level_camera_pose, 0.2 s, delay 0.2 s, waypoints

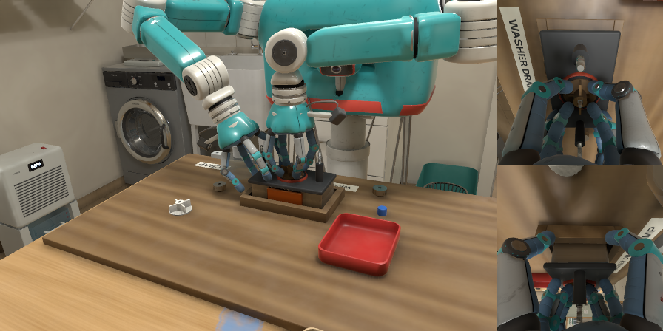R 2 321 725, 44 87 -24, 87 -35 34, 82, tips 0 -47 123, 48 0 123, 0 48 123, -47 0 123. L 60 298 693, 0 100 -1, 29 -1 -96, 29, tips 0 21 123, 21 0 123, 0 -21 123, -22 0 123. Base. Camera 383, -3 38 92, 100 7 0
R501580431544587476587465534082t500500500i500500500m500500500r500500500 L515574423500600499529499404029t500500500i500500500m500500500r500500500 B500500500

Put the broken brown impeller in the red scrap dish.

R500584432540589478589468532067m500480498r508500500 L515575423500600500529500404020t500498500i492500500m500506500r508500500
